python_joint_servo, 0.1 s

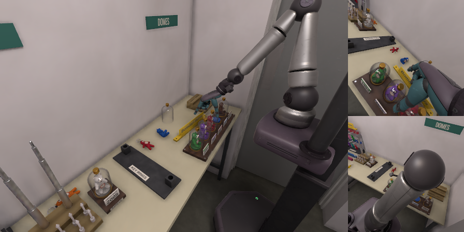R joints 40 26 56 134 -37 -2 12, 402 154 1026, -7 13 -99, 82 57 2, 72, tips 15 -12 123, 15 105 124, 6 44 75, -10 41 66, -22 39 59. Torso joints 777. Base. Camera -43 797 1499, 62 -57 -54, -68 -73 0
arm.servo_j([0.690, 0.460, 0.978, 2.331, -0.640, -0.030, 0.215])
arm.gripper.move(0.072)
arm.move_thumb(0.015, -0.012, 0.123)
arm.move_index(0.015, 0.105, 0.124)
arm.move_middle(0.006, 0.044, 0.075)
arm.move_ring(-0.010, 0.041, 0.066)
arm.move_little(-0.022, 0.039, 0.059)
torso.move(0.777)
base.move(0.000, 0.000, 0.000)

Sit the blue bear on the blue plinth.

arm.servo_j([0.733, 0.467, 1.041, 2.313, -0.649, 0.014, 0.210])
arm.gripper.move(0.062)
arm.move_thumb(0.015, 0.002, 0.125)
arm.move_index(0.015, 0.098, 0.126)
arm.move_middle(0.007, 0.043, 0.075)
arm.move_ring(-0.010, 0.041, 0.065)
arm.move_little(-0.021, 0.040, 0.059)
